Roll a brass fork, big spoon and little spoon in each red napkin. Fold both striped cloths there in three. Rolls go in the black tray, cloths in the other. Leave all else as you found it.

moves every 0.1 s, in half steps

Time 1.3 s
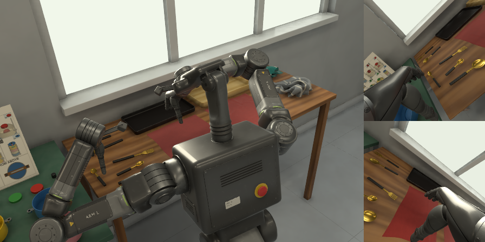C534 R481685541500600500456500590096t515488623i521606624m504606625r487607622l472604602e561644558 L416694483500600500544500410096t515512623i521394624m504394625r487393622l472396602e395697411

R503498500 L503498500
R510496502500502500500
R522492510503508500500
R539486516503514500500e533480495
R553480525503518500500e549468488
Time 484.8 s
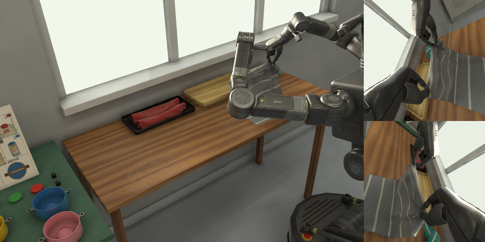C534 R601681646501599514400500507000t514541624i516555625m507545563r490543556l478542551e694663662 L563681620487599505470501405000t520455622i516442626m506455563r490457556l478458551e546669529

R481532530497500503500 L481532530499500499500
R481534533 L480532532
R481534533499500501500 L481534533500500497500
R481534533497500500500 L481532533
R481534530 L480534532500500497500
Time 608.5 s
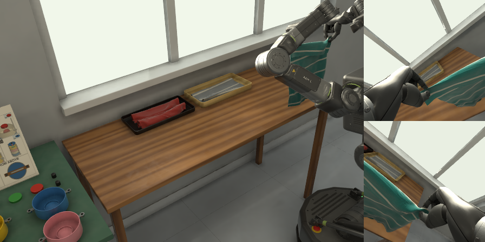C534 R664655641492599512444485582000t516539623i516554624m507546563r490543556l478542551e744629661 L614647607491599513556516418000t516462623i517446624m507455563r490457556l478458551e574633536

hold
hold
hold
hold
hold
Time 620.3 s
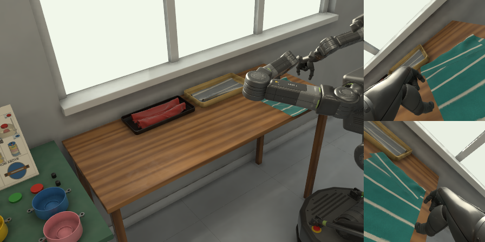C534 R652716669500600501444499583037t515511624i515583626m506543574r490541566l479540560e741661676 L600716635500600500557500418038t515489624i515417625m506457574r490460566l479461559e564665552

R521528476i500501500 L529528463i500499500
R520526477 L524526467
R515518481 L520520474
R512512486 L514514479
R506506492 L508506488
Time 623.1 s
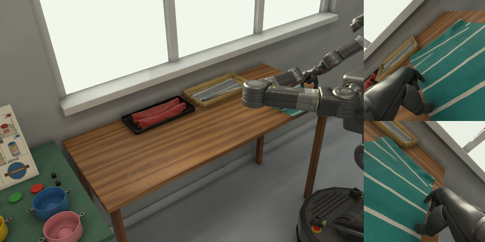C534 R657732664500600500444500583039t515510624i515584626m506543574r490541566l479540560e742670677 L606732628500600500556500417039t515491624i515416625m506457574r490460566l479461559e563673552

R501502499 L501502499
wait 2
Rt500502500i500499500 Lt500497500i500503500
R501504499t501507500i501493500m500500499r500500499l500500499 Lt500492500i500508500m500500498r500500499l500500499
Rt501513499i501488499m500500497r500500497l500500497 L501504499t501487499i501513499m500500497r500500497l500500497
R501502499t501515499i501486499l501500497 Lt501486499i501514499m500500497
Rt501514499i501488499m500500497r500500497 L500502497t501486498i501512498m500500497r500500497
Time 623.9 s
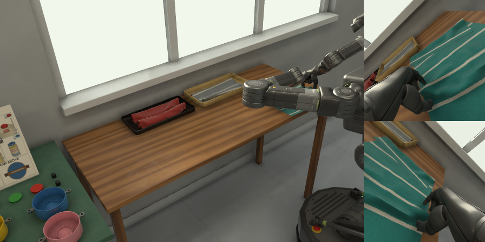C534 R658732664500600500444500583025t515519624i516574625m506544572r490541563l479540557e742670677 L606732628500600500556500417025t515482624i516427625m506457572r490460564l479461557e563673552

Rm500500497r500500497l501501498 Lt500491499i500506499m500500497r500500497l501499498
Rt500503500i500497500m500500498r500500498l500500498 Lt500496500i500502500r500500498
Rt500497500i500503500m500500501r500500501l500500501 L501502499t500503501i500496501m500500501r500500501l501500501
Rt500492501i499507501m500500504r500500504l500499503 Lt500508501i499492501m500501503l500501503
Rt500491501i499508501m500500505r500500504l500499504 Lt500510501i499491501m500500505r500501503
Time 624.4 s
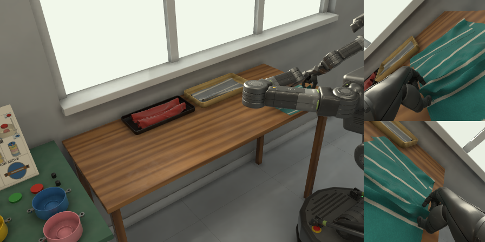C534 R657732664500600500444500583016t516525623i516570624m506543570r490540562l479540556e742670677 L606732628500600500556500417015t515474623i516431624m506457570r490460562l479460556e563674552

Rt500491501i499508501l500500502 Lt500510501i499491501r500500502
Rt499492501i499507501r500500502l500500501 Lt500508501i500493501r500500502l500500502
Ri499505500 Lt500507501
Ri499504500 L500502497i500496501r500500501
R501504499t500505500i500496500 Lt500498500i500501500
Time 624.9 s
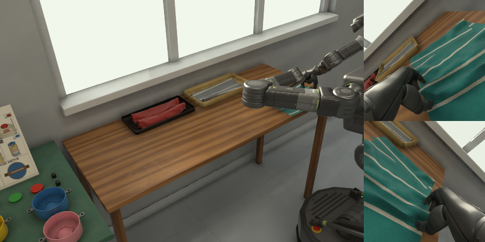C534 R657732664500600500444500583031t515515624i515579625m506543574r490540566l479539559e742670677 L606732628500600500556500417030t515485624i515422625m506457574r490460565l479461560e563673552

Rt500511499i501489499m500500498r500500498l500500499 Lt500491499i500507499m500500499r500500499l500500499
Rt501516498i502484498m500500497r500500497l501500497 Lt501485498i501513498m500500497r500500497l501500497
R501502499t501515497i502486497m500500497 Lt501485498i501513498
Rt501512498i501490498m500500497r500500497l501501497 Lt501488498i501510498m500500497r500500497l501499497
Rt500505500i500497500m500500497r500500497l501500498 Lt500491499i500507499m500500497r500500497l501499497
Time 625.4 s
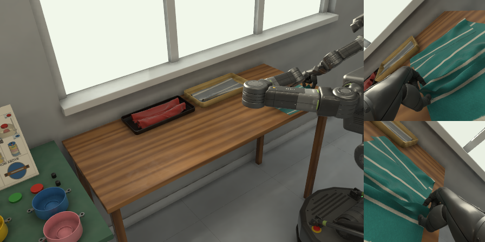C534 R657732664500600500444500583006t516532622i517562623m506543571r490540563l479539556e742670677 L606732628500600500556500417009t516470622i516435623m506457571r490460563l479461557e563674552

R500500497t500500501i499501501m500500497l500500498 L501502499t500497500i500503500m500500497
Rt500498501m500500497r500500497l500500498 Lt500501501i500500501m500500497r500500497l500500498
R501502499m500500497 Li500498501m500500497r500499498l500500498
R501504499t500497501i500501501m500501499r499501499l500501500 Li499498501m500499498l500499499
Ri500502501m500500501r499501501 Lt499503501m500499500r500498500l500499500
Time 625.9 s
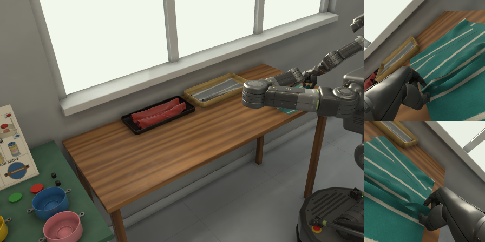C534 R657732664500600500444500583005t515533623i516562624m506544566r490540560l479540554e742670677 L606732628500600500556500417005t516467623i516437624m506456566r490459559l479460553e563674552

Rt500496501m500500503r500501502l500500502 L501504499i499497501m500500502r500499502l500500502
R501504499i499503501m500500502 Lt500504501m500500502r500500502
Rt500494501i499505501m500500502r500500502 Lt500506501i500496501m500500502r500501503l501501502
R501502499t500492501i499507501m500501504r500500502l500500502 Lt500508501i500494501m500499504r500502503l501502503
Lt499508501i499494501m500499504r500502503
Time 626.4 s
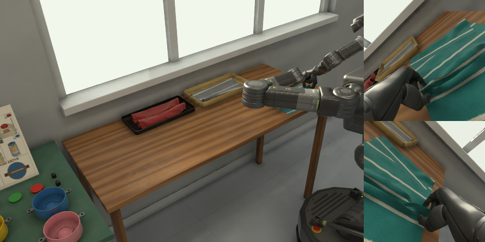C534 R657732664500600500444500583011t515529623i516565625m507544571r490541563l478540557e742670677 L606732628500600500556500417010t515470623i516435624m506456570r491460563l479461557e563674552

Rt499493501i499507501m500500502r500500502 L501502499t500508502i499494502r500500502l500501502
Rt499494501i499506501m500500502r500500502l500500502 Lt500508502i499494502m500500502r500500502l500500502
Rt500501500i500500501r500499502l501499502 Lt500501501i500498501m500501503r500499502l500499502
Rt501507499i501494499m500499500r500499500l501499501 L500504497t500492499i500506499m500501501r499499501l500499500
Rt501512498i501489497m500500497r500500497l500500498 Lt501487497i501511497m500500497r500500498l500500498
